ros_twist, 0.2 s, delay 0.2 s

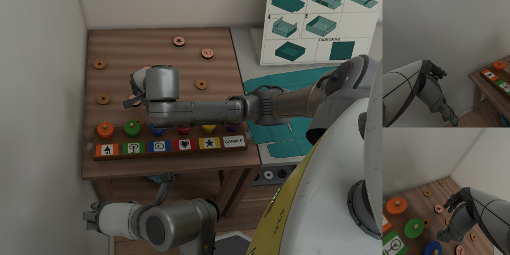R 544 -258 895, 0 0 -100, 80 -60 0, 60, tips 12 12 134, 25 91 136, 6 85 134, -11 44 71. L 410 46 926, 19 -29 -94, -86 -51 -2, 104, tips 9 10 133, 25 -112 135, 6 -113 135, -11 -113 131. Base. Camera 202 209 1718, 19 -48 -86, -88 -47 7

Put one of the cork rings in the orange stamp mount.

right_twist: {linear: {x: 0.000, y: 0.000, z: 0.000}, angular: {x: 0.00, y: 0.00, z: 0.00}}
right_gripper: {position: 0.071}
right_thumb: {thumb_x: -0.001, thumb_y: -0.014, thumb_z: -0.004}
right_index: {index_x: -0.004, index_y: 0.009, index_z: -0.004}
right_middle: {middle_x: 0.003, middle_y: -0.015, middle_z: -0.079}
right_ring: {ring_x: 0.000, ring_y: 0.000, ring_z: 0.000}
left_twist: {linear: {x: 0.000, y: 0.000, z: 0.000}, angular: {x: 0.00, y: 0.00, z: 0.00}}
left_gripper: {position: 0.104}
left_thumb: {thumb_x: 0.000, thumb_y: 0.000, thumb_z: 0.000}
left_index: {index_x: 0.000, index_y: 0.000, index_z: 0.000}
left_middle: {middle_x: 0.000, middle_y: 0.000, middle_z: 0.000}
left_ring: {ring_x: 0.000, ring_y: 0.000, ring_z: 0.000}
cmd_vel: {linear: {x: 0.000, y: 0.000}, angular: {z: 0.00}}
